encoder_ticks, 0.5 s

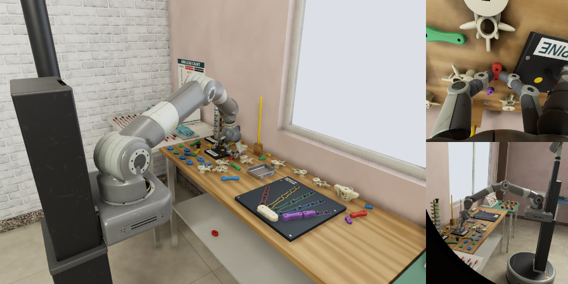R joints -22 66 15 54 -38 59 -73, 750 368 26, 19 5 -98, -11 99 3, 8, tips 0 -18 176, 30 125 156, 0 14 179, -30 125 157. Torso joints 709. Base. Camera -127 -684 644, 53 76 -37, 82 -58 0
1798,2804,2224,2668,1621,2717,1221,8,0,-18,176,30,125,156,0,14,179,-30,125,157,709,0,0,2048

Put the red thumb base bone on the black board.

1800,2797,2226,2672,1623,2720,1219,0,0,-17,175,30,115,165,0,10,178,-30,115,165,709,0,0,2048
